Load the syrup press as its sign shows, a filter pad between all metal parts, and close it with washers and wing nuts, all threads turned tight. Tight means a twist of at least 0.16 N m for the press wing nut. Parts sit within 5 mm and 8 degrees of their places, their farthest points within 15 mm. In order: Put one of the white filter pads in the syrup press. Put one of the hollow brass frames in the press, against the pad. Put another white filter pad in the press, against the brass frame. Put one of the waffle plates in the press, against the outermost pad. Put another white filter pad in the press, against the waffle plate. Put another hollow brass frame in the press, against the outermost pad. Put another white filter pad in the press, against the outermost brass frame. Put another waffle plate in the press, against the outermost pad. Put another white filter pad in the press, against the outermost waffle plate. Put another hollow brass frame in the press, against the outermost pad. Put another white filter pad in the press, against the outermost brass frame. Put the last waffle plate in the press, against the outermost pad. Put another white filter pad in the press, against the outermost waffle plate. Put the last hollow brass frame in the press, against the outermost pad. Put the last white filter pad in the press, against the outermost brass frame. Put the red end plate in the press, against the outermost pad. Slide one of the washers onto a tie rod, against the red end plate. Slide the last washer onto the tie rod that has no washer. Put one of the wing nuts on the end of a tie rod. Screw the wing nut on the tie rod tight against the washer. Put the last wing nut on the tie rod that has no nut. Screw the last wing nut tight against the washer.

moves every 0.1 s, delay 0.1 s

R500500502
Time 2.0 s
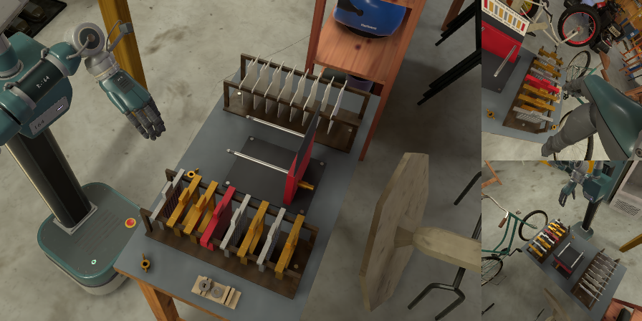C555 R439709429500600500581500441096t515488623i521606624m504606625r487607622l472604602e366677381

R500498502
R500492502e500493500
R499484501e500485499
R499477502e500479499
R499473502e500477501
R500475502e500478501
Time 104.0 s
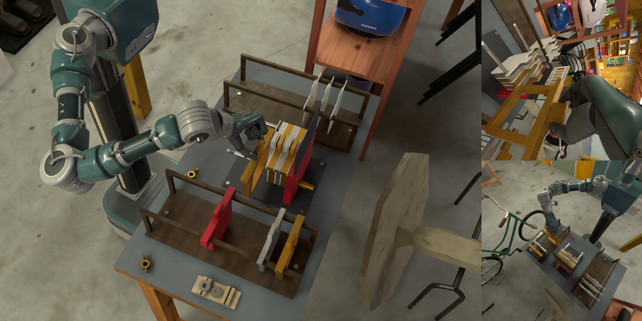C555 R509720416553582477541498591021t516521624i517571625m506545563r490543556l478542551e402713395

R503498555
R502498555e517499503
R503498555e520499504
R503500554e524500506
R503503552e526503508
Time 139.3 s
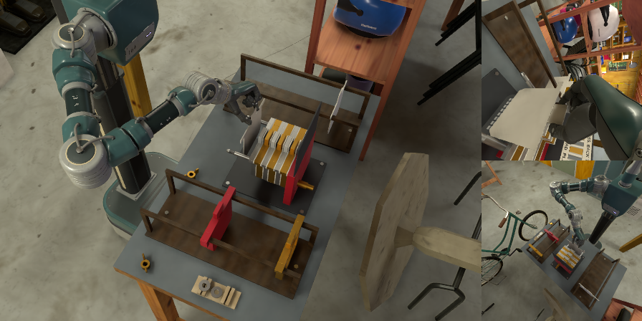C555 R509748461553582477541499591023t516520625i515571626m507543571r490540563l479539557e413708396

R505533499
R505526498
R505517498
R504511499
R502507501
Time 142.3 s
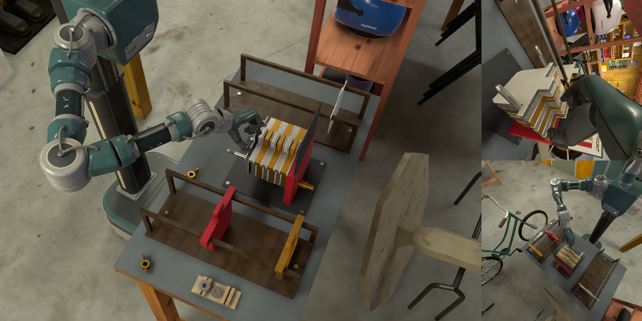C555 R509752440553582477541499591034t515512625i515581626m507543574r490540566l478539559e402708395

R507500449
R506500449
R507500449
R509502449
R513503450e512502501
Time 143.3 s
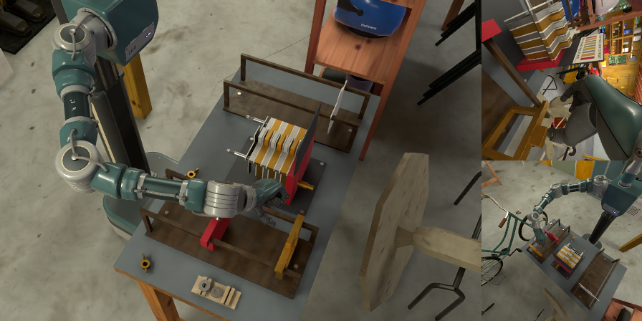C555 R523756387553582479540497592034t515512625i515581626m507543574r490540566l478539559e410712396

R518520473
R509524485
R503523494
R500519500
R499512502
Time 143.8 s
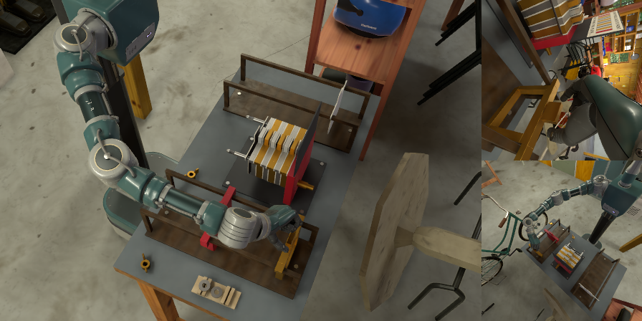C555 R530767377553582479541498591034t515512625i515581626m507543574r490540566l478539559e425718402

R499505502
hold
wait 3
R499498502
hold
R499498502
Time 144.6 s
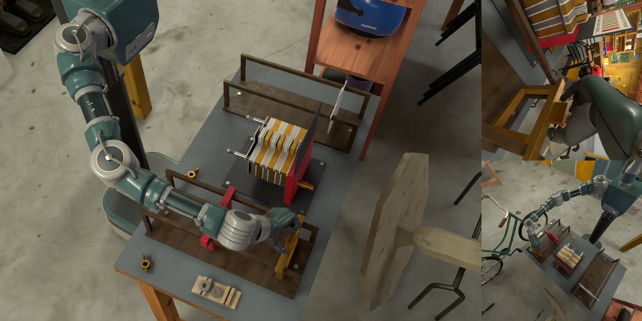C555 R530770377553582478541498591034t515512625i515581626m507543574r490540566l478539559e425719403

hold
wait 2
R500499502t500506500i500495500
R500500503t500511500i500489500
R500500503t500511500i500488500
Rt500502499i501496499
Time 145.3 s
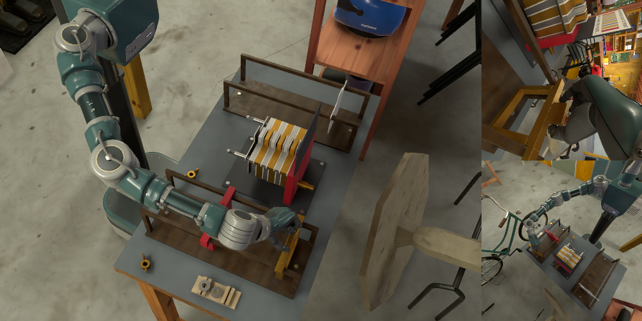C555 R530769378553582478541498591024t515520625i515573626m507543574r490540566l478539559e425719403

Rt500508498i501490498m500500499r500500499l500500499
Rt501517496i502482495m500500497r500500497l501500497
Rt502523494i503477493
Rm500500497r500500497l501501497
Rt502523494i503477493m500500497r500500497
Rm500500497l500500498
Rm500500497r499500497l500500498
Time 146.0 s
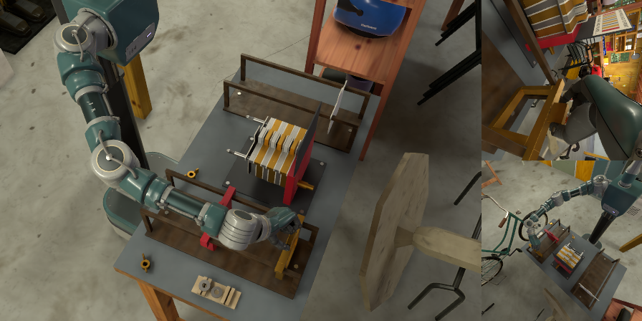C555 R530770378553582478541498591020t515522624i515571625m507543569r491540561l479540555e425720403

R498499502
Rm500500497r500501497l500501498
hold
Rm500500497r500501498l500501498
hold
R499495502
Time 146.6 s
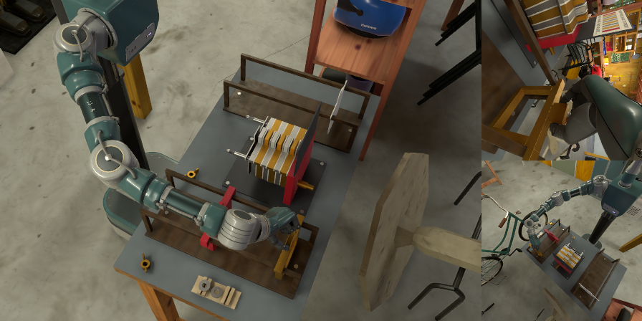C555 R530770378553582478541498591020t515522624i514570625m507544564r490541557l478541552e425720403

R499489502m500501499r500501499e501494499
R500477502e501488497
R500461502500500499500e499482496
R499449503e499479495
R498443503e500478496
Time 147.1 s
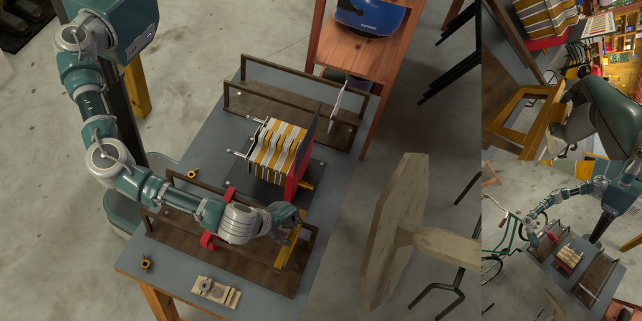C555 R530759378553582478541498591021t517521624i515570625m507544563r490542556l478541551e424715401

R498443502e504476497
R500442502e505475500
R500443503e506473501
R499443503t498523494m500501500r499501499
R493449511
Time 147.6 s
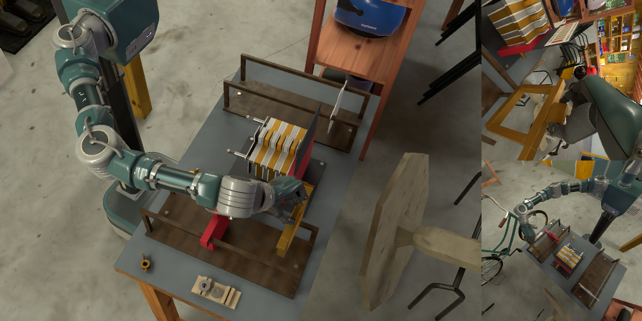C555 R530730378553582478541498591021t517521624i515570625m507545563r490542556l478541551e423702399

R483460524
R474474536501500500500
R469488543e462498489
R469496548e463500491
R473499551e468500494
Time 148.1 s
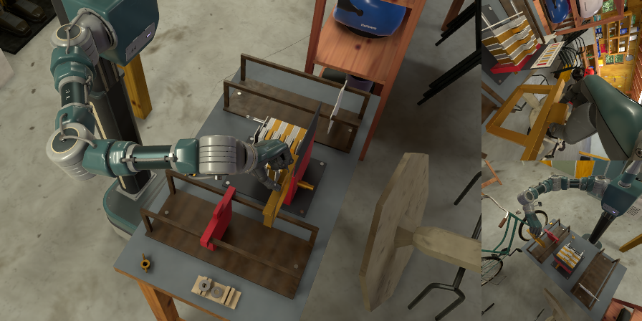C555 R519716392553582478541498591021t515521624i515570625m507545563r490543556l478541551e411696396

R478499553
R484499555501499500500
R487498556
R489498556
R489498556e502494501
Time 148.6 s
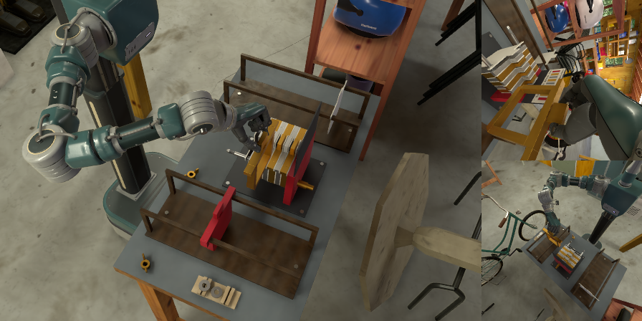C555 R510716420553582478541498591021t515521624i515570625m507545563r490543556l478541551e400696394

R490498556e505492501
R490497556e508493501
R490497556e513492502
R490502555501499500500e516494503
R491506554e519493504
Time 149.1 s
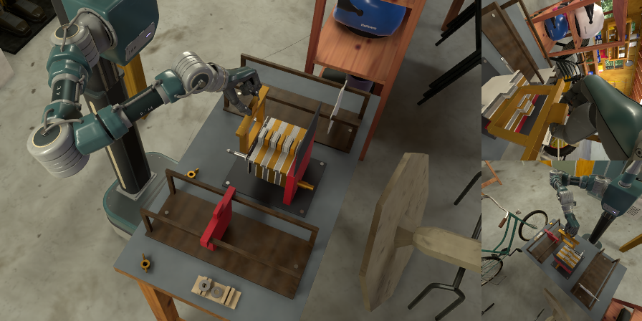C555 R506716448553582477541498591021t515521624i515570625m507545563r490543556l478541551e403692395

R492517544
R494529527
R496533511
R498525503
R499512502500500500500
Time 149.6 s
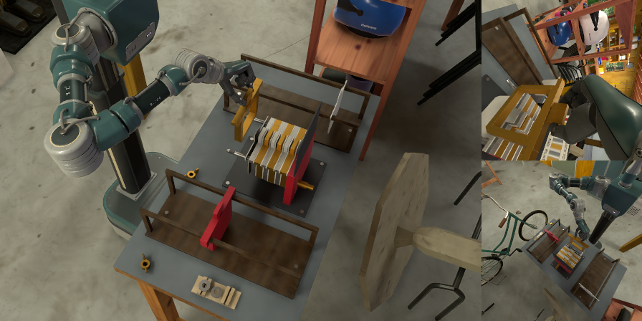C555 R504729463553582478541497591021t515521624i515570625m507545563r490543556l478542551e410694396

hold
R499499503
hold
hold
hold
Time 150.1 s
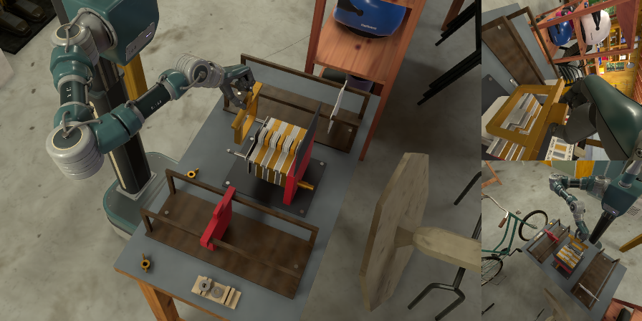C555 R504731463553582478541498591021t515521624i515570625m507545563r490543556l478542551e410696395

hold
R500499502
hold
hold
hold
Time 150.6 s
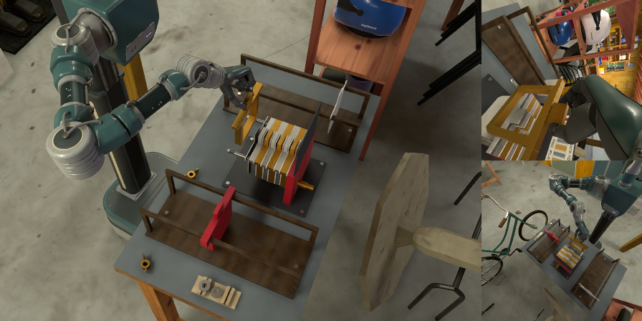C555 R504732463553582478541498591021t515521624i515570625m507545563r490543556l478542551e411696395

R499503502498500500500
R500509502496501500500
R500517502497501501500
R501522502
R502531500
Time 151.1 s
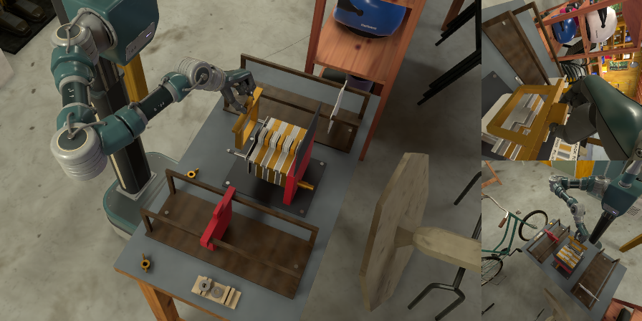C555 R505737463552582475542501591021t515521624i515570625m507545563r490543556l478542551e412697396

R502538500e499519500
R502541500e500519501
R503540500e501520502
R506532499e502517502
R509521497e503511502
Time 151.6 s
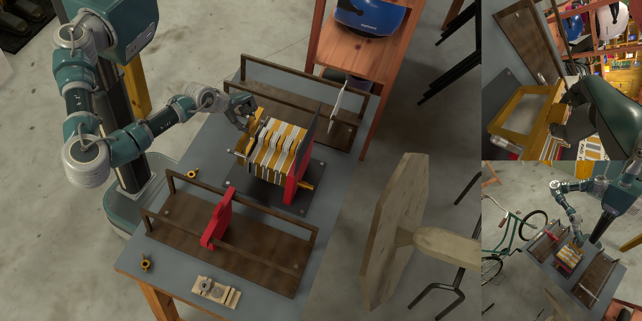C555 R507758462552582475542501591021t515521624i515570625m507545563r490543556l478542551e413707396

R509510497e503504501
R507503498e503501501
R504501500e501501500
R501502501e500501500
R499501502
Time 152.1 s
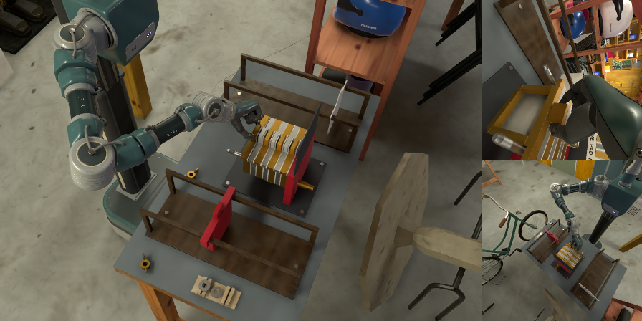C555 R511764460552582475542501591021t515521624i515570625m507545563r490543556l478542551e415711397

hold
R499498502
hold
hold
Ri503479494
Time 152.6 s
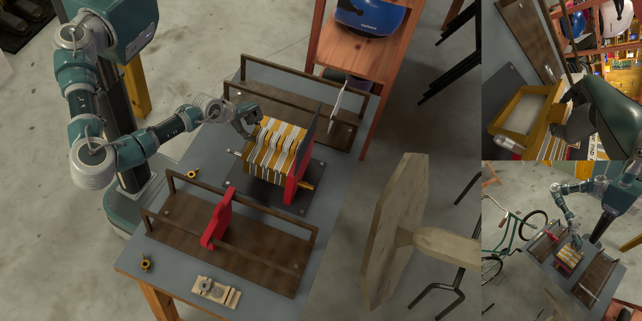C555 R511764460552582475542501591021t515521624i515570625m507545563r490543556l478541551e415711397

R499500502t500511498i502490498
Rt500499500i501500500
Ri500501500
Rt500499500i499501500
R500500501t500498500i500502500
Rt500497500i500503500
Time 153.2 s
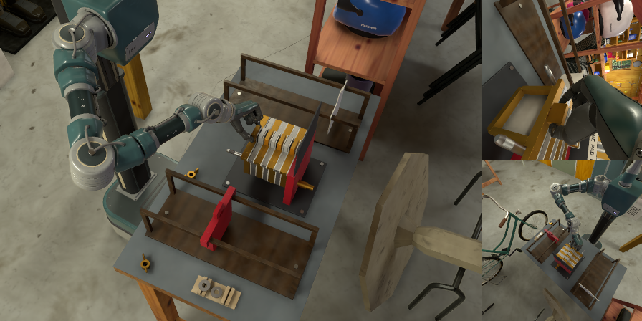C555 R511764460552581475542501591025t515519624i515572625m507545563r490543556l478542551e415711397

Rt500493500i500508500m500499505r500499502l501498502
Rt500495500m500499506r500498506l501498506
Rm499500506r500499504
Rm499500506r500499507l500499503
Rm500499505l500500502
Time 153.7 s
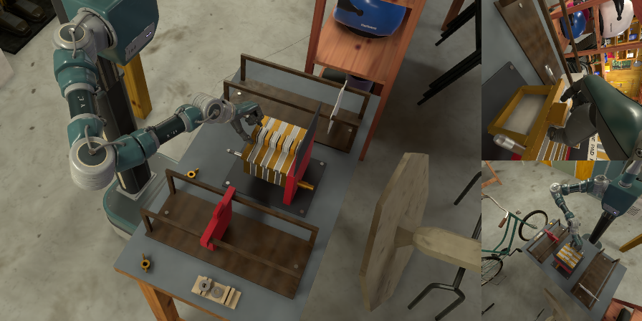C555 R511764460552581475542501591034t515513624i515580625m507544569r490541560l479539556e415711397

Rl500500502
R498496502r500500502
R495490503m500500501l501500502
R493479507
R493468512
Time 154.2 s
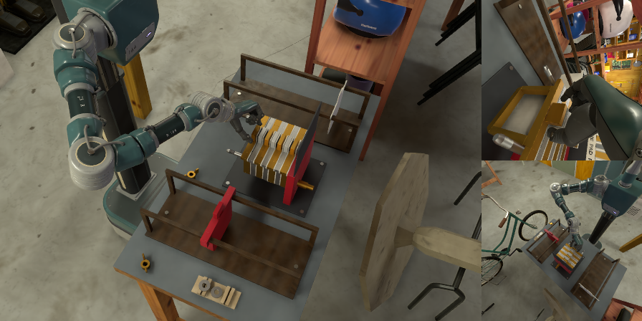C555 R510762460552581475542501591034t515513624i514581625m506543574r490540566l478539559e415710397

R507471519
R528485527500499500500e537494512
R543497531e549498519
R548500532501500500500e549500523
R546500531
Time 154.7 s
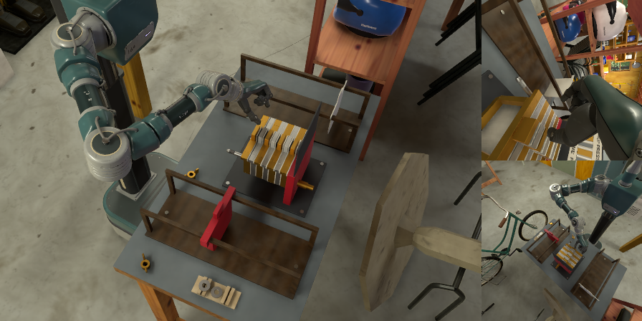C555 R519752470552582476541501591034t515513624i514581625m506544574r490540566l479539560e428706401

R545499531
R545500531
R547500531
R548501531500499498500
R548503529
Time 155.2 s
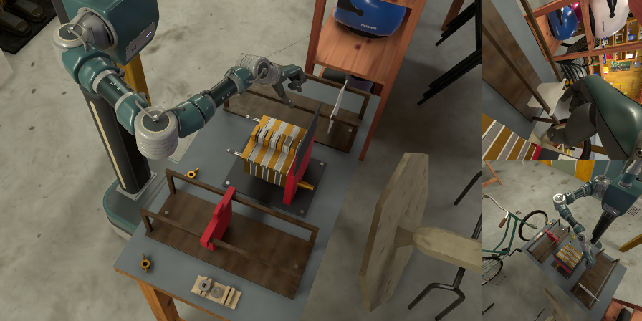C555 R544752486552582476542500591034t515513624i514581625m506544574r490540566l479539560e452707417

R548505527
R550506524501500499500e530505547
R549510522e527507550
R546515519
R534522514500501498500
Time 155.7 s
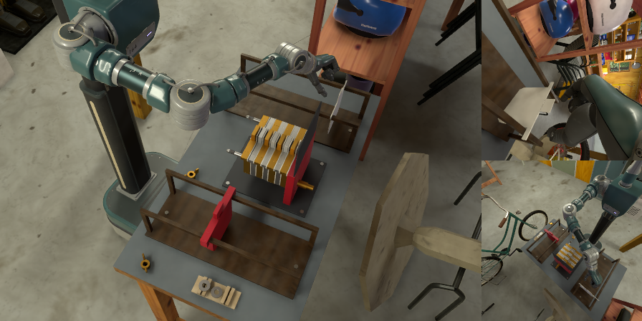C555 R570755499552582478541499591034t515513624i514581625m506544574r490540566l479539560e469709441

R519527507
R506526501
R500521499
R499512499
R499506500
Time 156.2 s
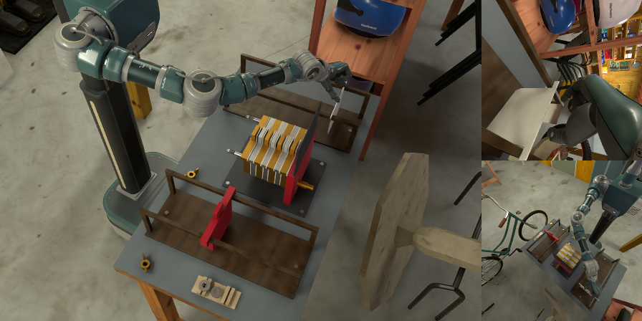C555 R580768503553582478541498591034t515513624i514581625m506544574r490540566l479539560e473717455

hold
R498499501
hold
Rt500501500i501499500
Rt500505500i501495500
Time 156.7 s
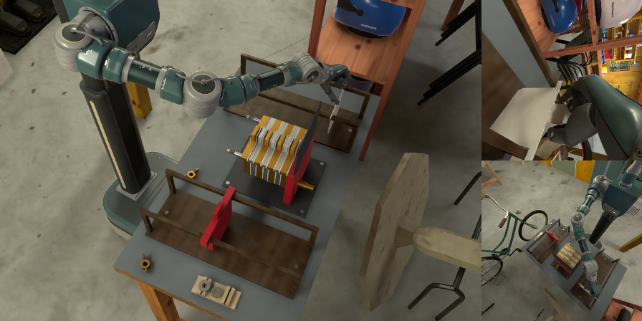C555 R580769503553582478541498591034t515513624i515581625m506544574r490540566l479539560e473718455

R497499501500499500500i500495500
R496499501t500505500i500495500
Rt500504500i500495500
R498500500t500504500i500496500
Rt500504500i500497500
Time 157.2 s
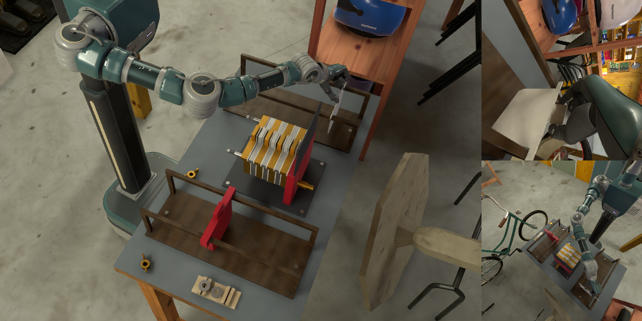C555 R579769503553582478540498591024t515519624i515573625m506544574r490540566l479539560e472718454

Rt500502500i500497500m500500499r500500499l500500499
Rm500500498r500500498l500500498
Rt500503499i500496499m500500497r500500497
hold
Rm500500498l500501499
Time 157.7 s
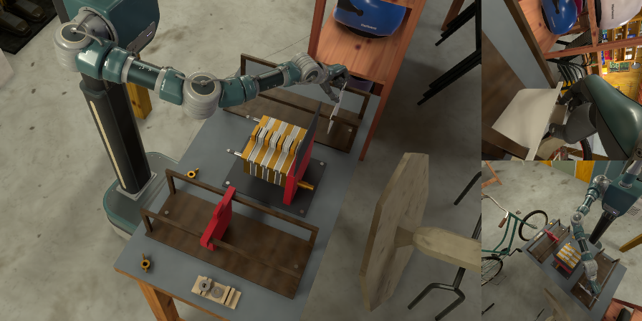C555 R579769503553582478540498591023t515520624i515572625m506544572r490540564l479539558e472718454

R498499500
R497499500r500501499
hold
hold
hold
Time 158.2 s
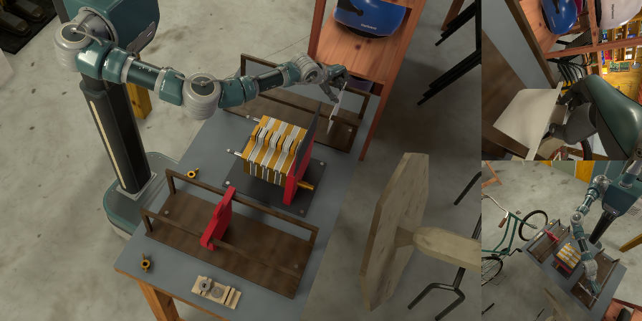C555 R579769503553582478541498591023t515520624i515572625m507544570r490541563l478540557e472718454

R499493501
R499484501
R499469500e502482495
R498457500e502475493
R498448501e503472495
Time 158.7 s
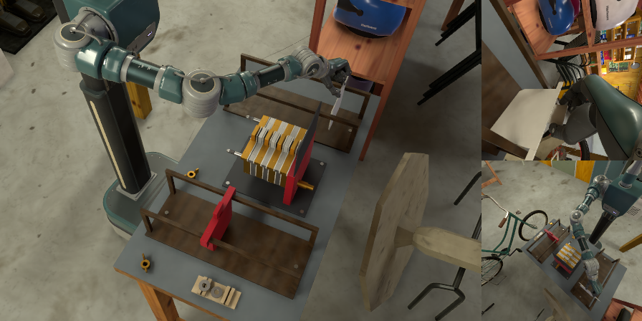C555 R579760503553582478541498591023t515520624i515572625m507544570r490541563l478540557e473715452

R498444501e502472497
R499443500e501471499
R499443500
R497444500e499466501
R492447498e497464497
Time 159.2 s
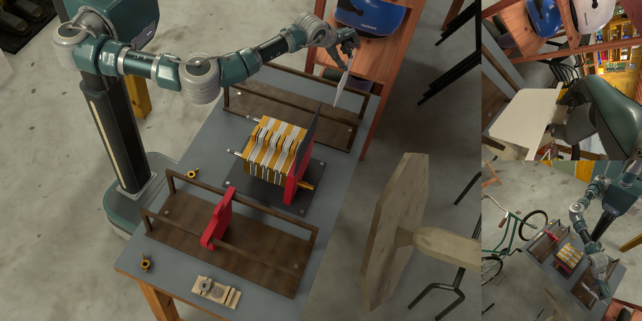C555 R578731503553582479540498591023t515520624i515572625m507544570r490541563l478540557e473699450

R476460490
R459477484
R449491477
R446498476
R446501476500500501500
